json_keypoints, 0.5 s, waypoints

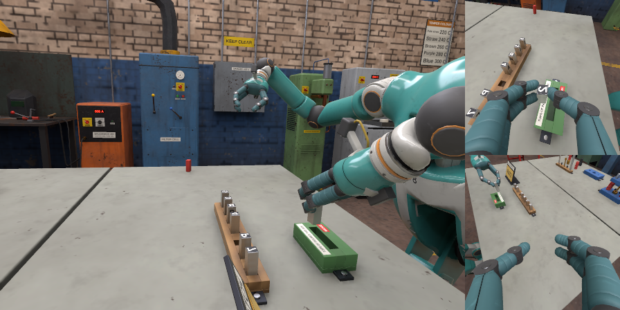R 384 -480 240, 53 57 -63, 77 -63 9, 39, tips 0 -29 145, 12 27 146, -12 27 146. L 468 30 107, 5 -78 -63, -100 -4 -2, 10, tips 0 14 145, 12 -13 146, -12 -14 146. Base. Camera 762 390 273, -35 -91 -21, -94 35 3
{"right": {"points": [319.4, -547.9, 315.2, 360.8, -461.5, 237.1, 406.3, -498.4, 242.6], "thumb": [0.0, -28.6, 145.1], "index": [11.5, 27.4, 146.2], "middle": [-11.5, 27.4, 146.2]}, "left": {"points": [462.3, 123.5, 182.3, 452.5, 29.5, 106.8, 483.0, 30.8, 107.5], "thumb": [0.0, 14.0, 144.6], "index": [11.5, -13.4, 145.9], "middle": [-11.5, -13.7, 146.0]}, "base": [0.0, 0.0, 0.000]}

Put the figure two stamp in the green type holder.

{"right": {"points": [319.5, -547.9, 315.0, 360.6, -461.4, 236.9, 406.6, -498.6, 242.5], "thumb": [0.0, -28.9, 145.2], "index": [11.5, 28.1, 146.6], "middle": [-11.5, 28.1, 146.6]}, "left": {"points": [465.2, 139.0, 161.9, 442.7, 48.0, 86.3, 462.4, 44.9, 86.8], "thumb": [0.0, -2.7, 136.8], "index": [11.5, 0.4, 140.0], "middle": [-11.5, 0.0, 140.2]}, "base": [-0.3, -0.4, 0.000]}
